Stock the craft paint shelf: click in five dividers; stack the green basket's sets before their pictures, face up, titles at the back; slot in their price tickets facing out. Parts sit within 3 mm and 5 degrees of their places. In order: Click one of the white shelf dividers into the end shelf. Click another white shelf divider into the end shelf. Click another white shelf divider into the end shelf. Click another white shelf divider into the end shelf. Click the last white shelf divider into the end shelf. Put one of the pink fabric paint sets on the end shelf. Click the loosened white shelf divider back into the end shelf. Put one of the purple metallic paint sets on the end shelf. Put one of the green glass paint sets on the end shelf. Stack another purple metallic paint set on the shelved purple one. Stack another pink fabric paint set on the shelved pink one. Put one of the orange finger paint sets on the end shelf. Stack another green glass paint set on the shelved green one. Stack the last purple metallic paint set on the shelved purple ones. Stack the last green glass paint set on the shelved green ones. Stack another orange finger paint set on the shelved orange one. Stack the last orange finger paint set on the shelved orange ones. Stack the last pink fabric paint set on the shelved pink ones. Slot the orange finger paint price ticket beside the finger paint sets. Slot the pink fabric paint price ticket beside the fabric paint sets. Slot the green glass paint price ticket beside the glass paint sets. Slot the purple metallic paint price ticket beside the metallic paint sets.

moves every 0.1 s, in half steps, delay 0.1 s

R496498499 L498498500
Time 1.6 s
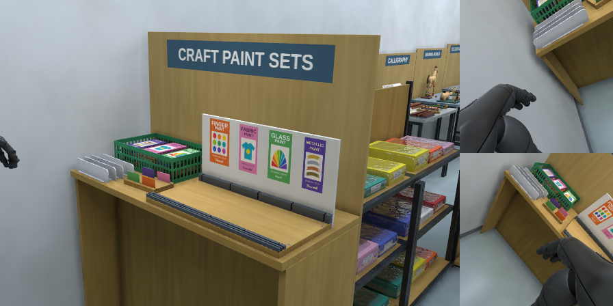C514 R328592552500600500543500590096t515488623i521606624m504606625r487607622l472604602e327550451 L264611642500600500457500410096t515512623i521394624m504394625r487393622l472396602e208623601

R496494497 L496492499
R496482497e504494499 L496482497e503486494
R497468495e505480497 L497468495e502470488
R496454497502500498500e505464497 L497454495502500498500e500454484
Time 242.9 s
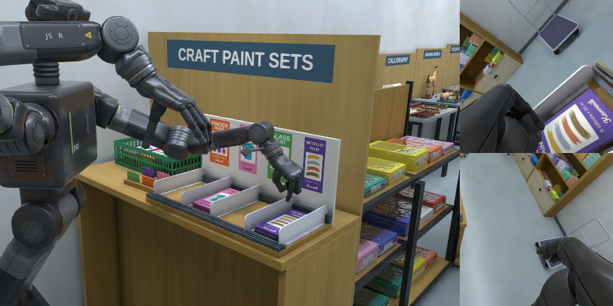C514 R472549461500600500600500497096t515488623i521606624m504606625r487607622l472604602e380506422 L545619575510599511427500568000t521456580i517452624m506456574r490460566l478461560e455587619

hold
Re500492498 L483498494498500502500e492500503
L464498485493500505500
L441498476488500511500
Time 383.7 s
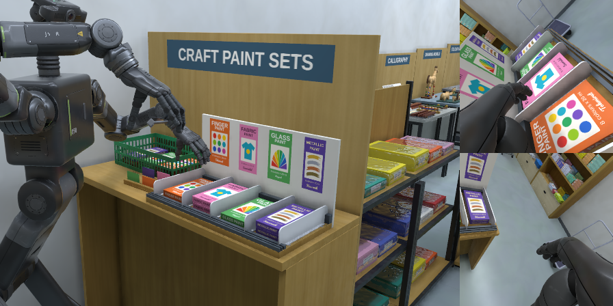C514 R455549503500600500600500495096t515488623i521606624m504606625r487607622l472604602e362505465 L461614658514599503425509566096t515524617i521383617m504382618r487381615l471385594e376595713

L441494633504484503500e396504490
L441496635504484503500
L443494636506484503500
L443496636505482505500
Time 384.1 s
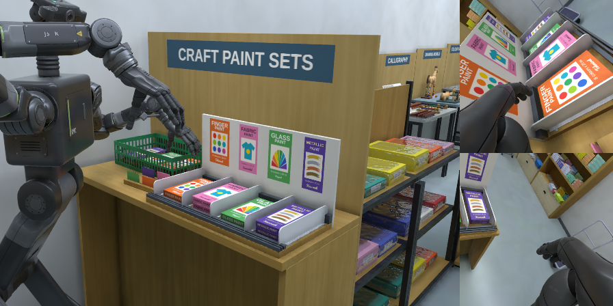C514 R455549503500600500600500495096t515488623i521606624m504606625r487607622l472604602e362505465 L449613683513599506419507558096t515524617i521383617m504382618r487381615l471385594e355595712

L443496636505482505500
L441498635503484505500
L441496633503484505500
L443496634503484505500
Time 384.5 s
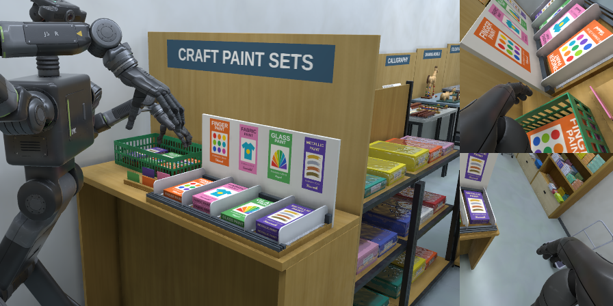C514 R455549503500600500600500495096t515488623i521606624m504606625r487607622l472604602e362505465 L437612710510599510413504548096t515524617i521383617m504382618r487381615l471385594e344596708

L444498630505484505500
L449504620503484505500
L458510601504486503500
L470514569504492503500
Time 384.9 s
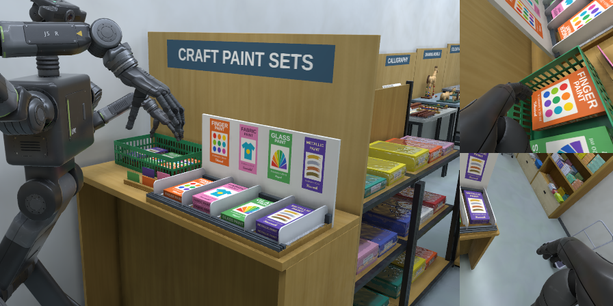C514 R455549503500600500600500495096t515488623i521606624m504606625r487607622l472604602e363505465 L426611736507599513408502539096t515524617i521383617m504382618r487381615l471385594e341594708

L485516538502496502500
L494512517502498502500
hold
hold
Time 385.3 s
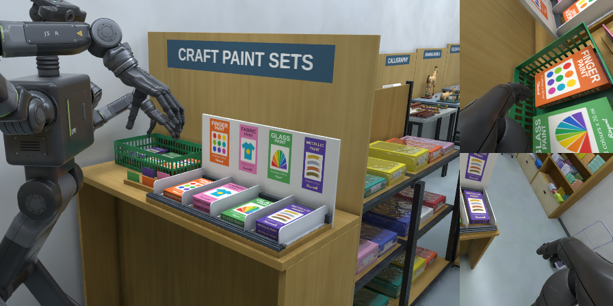C514 R455549503500600500600500495096t515488623i521606624m504606625r487607622l472604602e363505465 L421614746506599514406501535096t515524617i521383617m504382618r487381615l471385594e341594708

hold
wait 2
L505498497
hold
hold
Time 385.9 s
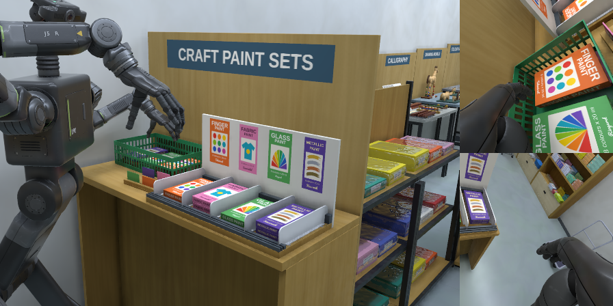C514 R455549503500600500600500495096t515488623i521606624m504606625r487607622l472604602e363505465 L421614746505599514406500535096t515524617i521383617m504382618r487381615l471385594e341594708

hold
L502500498500508500500t500498501i500501501m500502502r500504502l501503502
L500502498500516500500t500495502i500503502m500504503r500505503l501504503
L500504500500528500500i500503503
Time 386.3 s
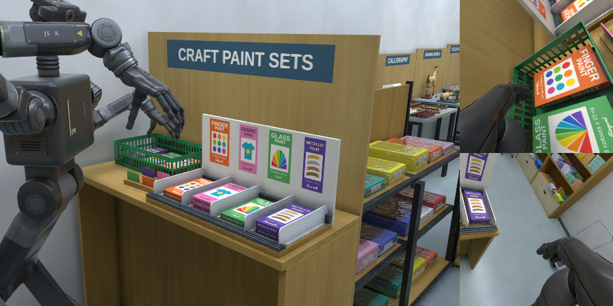C514 R455549503500600500600500495096t515488623i521606624m504606625r487607622l472604602e363505465 L421614746506599514407500538096t515523617i521383617m504383619r487383616l472387596e341594708

L500506500500534500500i500501500m500501500
L500508500500538500500t500486504i500506502m500504500
L498512500500538500500t500500501i500502501m500501501
L500532500500528500500t500491503i500507504m500504502
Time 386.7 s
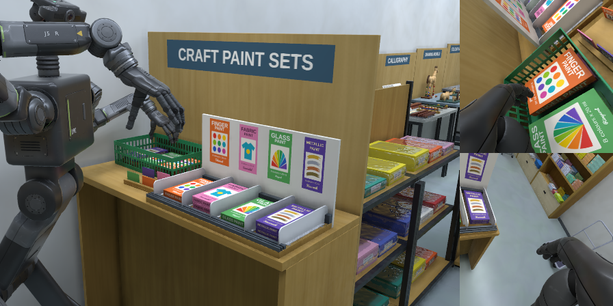C514 R455549503500600500600500495096t515488623i521606624m504606625r487607622l472604602e363505465 L421616746509599512419500558096t515513621i521388620m504387620r487386618l472389597e344592710

L500556498500516500500t501479504i499514505m500507502
L500574498t500501500i500499500m499500500
L500576498500502500500t500511496m500497499e498516488
L502564498m500495499
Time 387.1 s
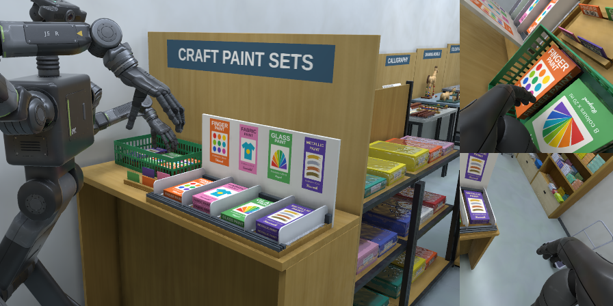C514 R455549503500600500600500495096t515488623i521606624m504606625r487607622l472604602e363505465 L421628746511599511426501567096t516505623i521394623m504391622r487386618l472389597e345593710

L502544498t500509497
L502534498i500499499m500499500
L500528498
L502520498
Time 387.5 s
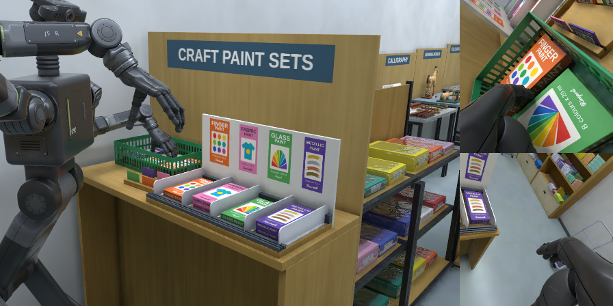C514 R455549503500600500600500495096t515488623i521606624m504606625r487607622l472604602e363504465 L421637746511599511426501567096t515519619i521388620m504387621r487386618l472389597e345596708

L502514498
L502508500
hold
hold
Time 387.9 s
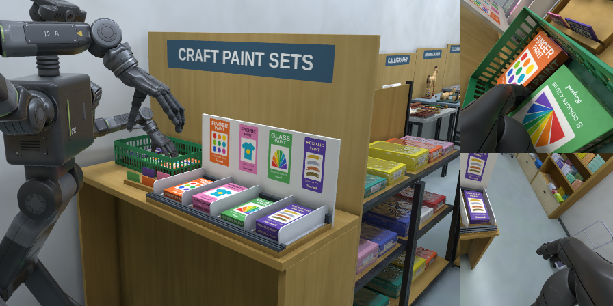C514 R455549503500600500600500495096t515488623i521606624m504606625r487607622l472604602e363504465 L421640746511599511426501567096t515519619i521387620m504387621r487386618l472389597e346597707

hold
Lt500494503i500504503m500505503r500506503l500506504
L500496500t500490505i500509505m500511504r500511504l500509506
Lt500493503i500504502m500500499r500505503l500504503
Lt500495501i500503500m500498498r500499500
Lt500491502
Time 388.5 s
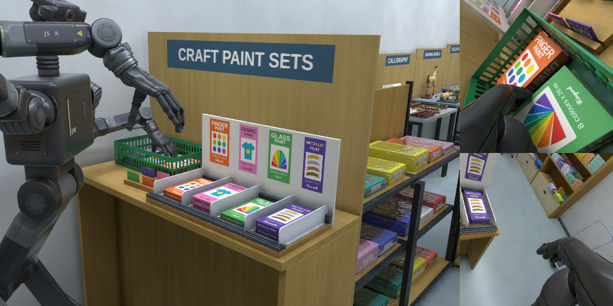C514 R455549503500600500600500495096t515488623i521606624m504606625r487607622l472604602e363504465 L421640746511599511426501567096t515518621i521389622m504392624r487392621l472396602e346597708

Lt500487504i500506502m500505502r500501500l500502501
Li500507503m500506503l500504502
Lt500488504i500508504l500503502
Lt500487503i500509503
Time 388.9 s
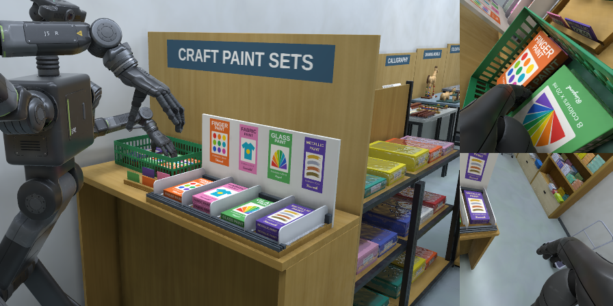C514 R455549503500600500600500495096t515488623i521606624m504606625r487607622l472604602e363504465 L420640746511599511426500567096t515514622i521389621m504391623r487391620l472397602e345596708

Lt500485504i500509503
Lt500484504i500510503
Lt500483504m500504501
hold
Lt501480504i500511504m500505501r500502501
hold
L502498498t501479504i499513504r500503501
L502494498
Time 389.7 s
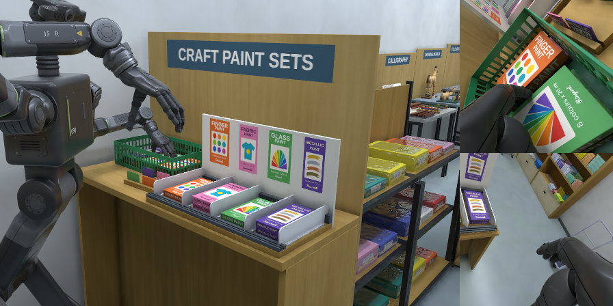C514 R455549503500600500600500495096t515488623i521606624m504606625r487607622l472604602e363504465 L420640746511599511426501567096t515512623i521389622m504391624r487391621l472398603e345596708

L502488498
L502480498
L502474498
L502474498
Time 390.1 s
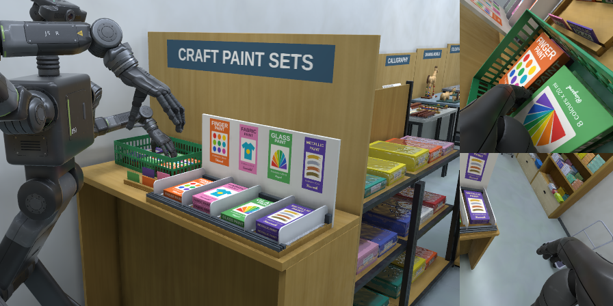C514 R455549503500600500600500495096t515488623i521606624m504606625r487607622l472604602e363504465 L421638746511599511426501567096t516512623i521390622m504391624r487391621l472398603e345596708

L502480498
hold
Lt499480504i500513504r501504501
hold
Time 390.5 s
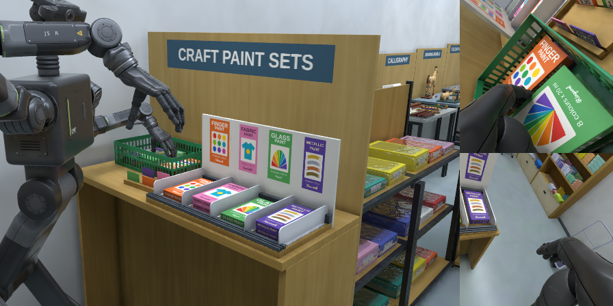C514 R455549503500600500600500495096t515488623i521606624m504606625r487607622l472604602e363504465 L421635747511599511426501567096t516512623i521390622m504392624r487392621l472398603e345595708

hold
L500486498
L500470498
L502442498
L503422496
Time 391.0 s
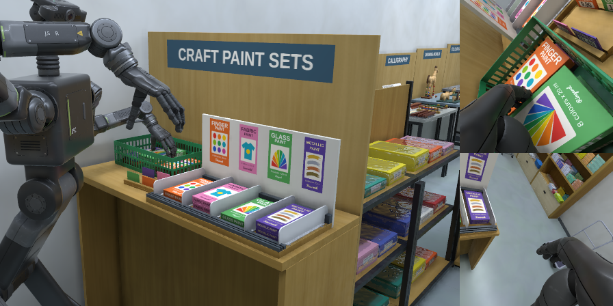C514 R455549503500600500600500495096t515488623i521606624m504606625r487607622l472604602e363504465 L420632747511599511426501567096t516513623i521390622m504392624r488392621l472398603e345595709

L502406488
L500406474t498480504r500503501
L499422445
L497446417498498500500
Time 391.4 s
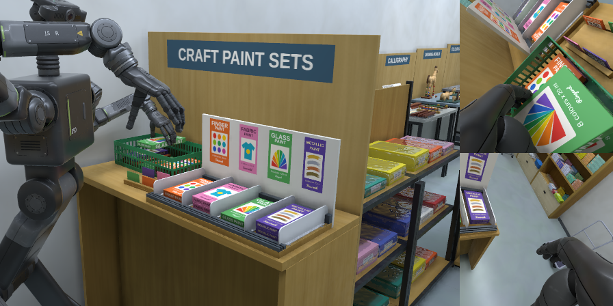C514 R455549503500600500600500495096t515488623i521606624m504606625r487607622l472604602e363504465 L420614743511599511426501567096t515513623i521390622m504392624r487392621l472398603e344591711

L495474386498496498500e460528464
L494490366e454536453
L495500358498498498500e456536450
L501502357496498497500e466534453
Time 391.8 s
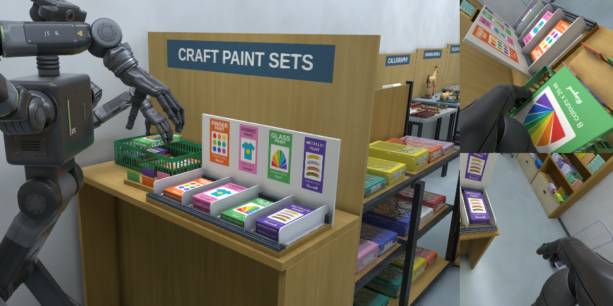C514 R455549503500600500600500495096t515488623i521606624m504606625r487607622l472604602e362505465 L419610721512599511424502565096t515513623i521390622m504392624r487392621l472398603e338595705

L519502361494498497500
L540502370494500497500
L565502382492502497500
L586502391492504497500t500480504i500514504m500504500r500504501
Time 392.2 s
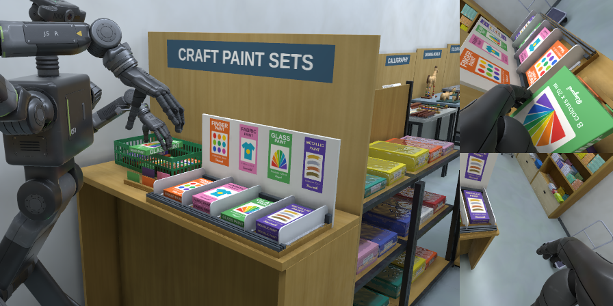C514 R455549503500600500600500495096t515488623i521606624m504606625r487607622l472604602e363504465 L423611694513599509424504565096t515513623i521390622m504392624r487392621l472398603e334600699

L599502398490504497500
L606502401491504495500
L607502399491504495500
L606502401492504497500e625490531
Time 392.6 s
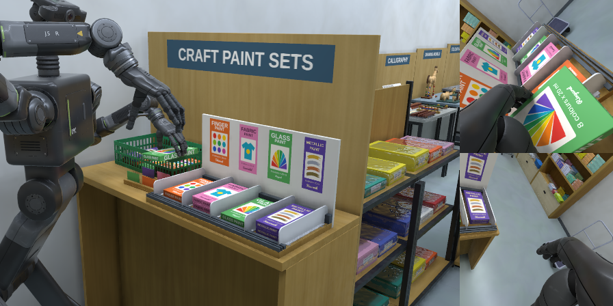C514 R455549503500600500600500495096t515488623i521606624m504606625r487607622l472604602e363504465 L442611673515599503426510566096t515513623i521391622m504392624r487392621l472398603e350600707

L607502399494504497500e635496514
L608502402494502497500e639510489
L609504400498502498500e643526459
L609506400e642536433
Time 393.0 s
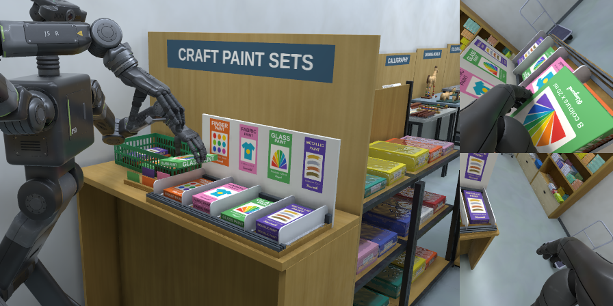C514 R455549503500600500600500495096t515488623i521606624m504606625r487607622l472604602e362504465 L463612653516599499427513567096t515513623i521391622m504392624r487392621l472398603e376599710

L607508399504502501500e637534416
L607508397506500501500t501480504i499513504
L607508397508500501500
L607508397508500501500
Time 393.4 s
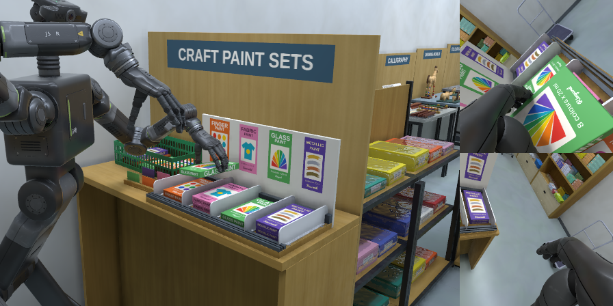C514 R455549503500600500600500495096t515488623i521606624m504606625r487607622l472604602e362504465 L483614633515599501427510568096t515513623i521391622m504392624r487392621l472398603e403605694

L607508397508500503500
L605508399508500501500
L602510401508502501500
L595514408508502501500
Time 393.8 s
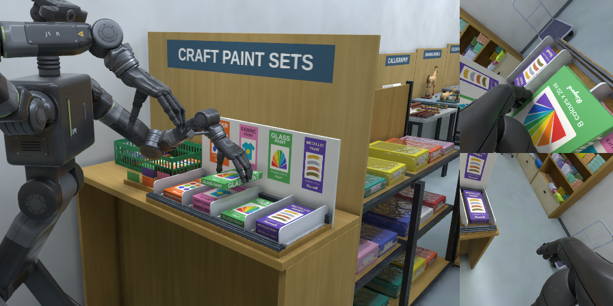C514 R456549503500600500600500495096t515488623i521606624m504606625r487607622l472604602e362504465 L504617613512599506427504568096t516513623i521390622m504392624r487392621l472398603e424603674

L577516426506500501500
L556518445504500499500
L532518472502500498500
L515514492502500498500
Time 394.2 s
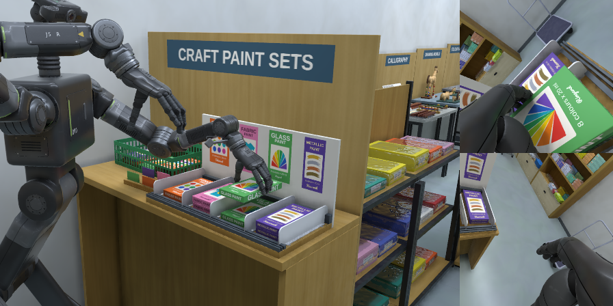C514 R456549502500600500600500495096t515488623i521606624m504606625r487607622l472604602e362504465 L518620599510599510428501569096t516513623i521390622m504392624r487392621l472398603e436596656

Lt498481504i500514504r500504502
L500500502
hold
Li500513504r500506502
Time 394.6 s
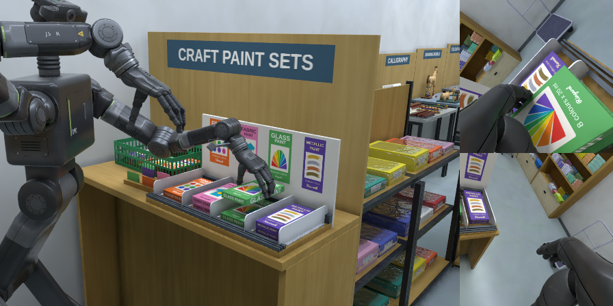C514 R456549503500600500600500495096t515488623i521606624m504606625r487607622l472604602e362504465 L519622598511599511427501569096t515514622i521391622m504392624r487392622l472398603e436595654

hold
hold
hold
L495496505
L495494507
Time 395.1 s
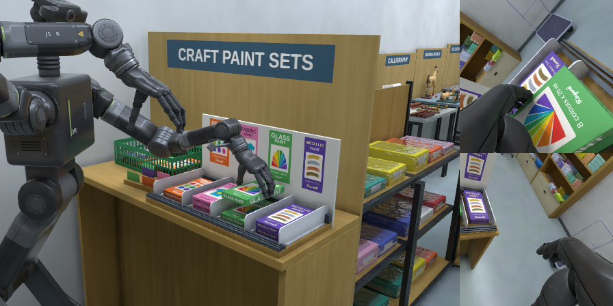C514 R456549503500600500600500495096t515488623i521606624m504606625r487607622l472604602e362504465 L519622598511599511427501569096t515514622i521391622m504392624r487393622l472398603e436595654

hold
hold
hold
L498502500500500498500
L496508499499500496500
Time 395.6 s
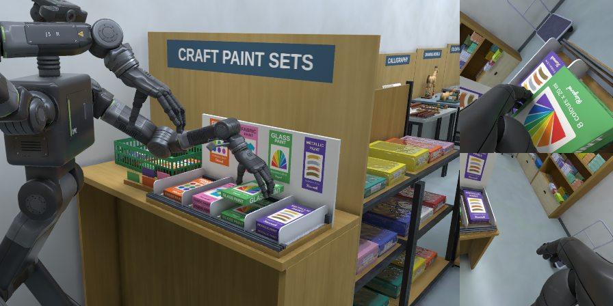C514 R456549503500600500600500495096t515488623i521606624m504606625r487607622l472604602e362504465 L519622599511599511427501569096t515514622i521391622m504392624r487393622l472398603e436596654

L496518499
L498522502499498496500
L498526500
L498526500
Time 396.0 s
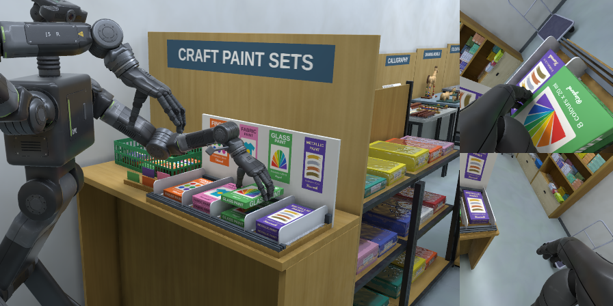C514 R456549503500600500600500495096t515488623i521606624m504606625r487607622l472604602e362504465 L519626599513599510427503568096t515514622i521391622m504392624r487393622l472398603e435598655

L498524502
L497524504
L498524502
L498520502
